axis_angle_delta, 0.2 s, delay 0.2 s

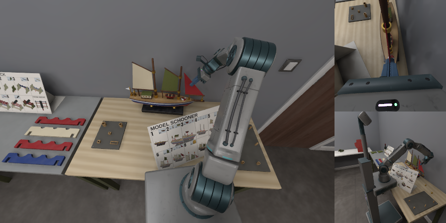R 631 -99 268, 13 56 -82, 97 -23 0, 1. Base. Head -7 51. Camera -1 140 801, 62 -8 -78, -13 -99 0

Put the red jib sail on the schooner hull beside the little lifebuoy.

position: 0.0 -0.1 -0.8; gripper: 0.0
base: 0.0 0.0 0.0
head: 0.0 -0.1
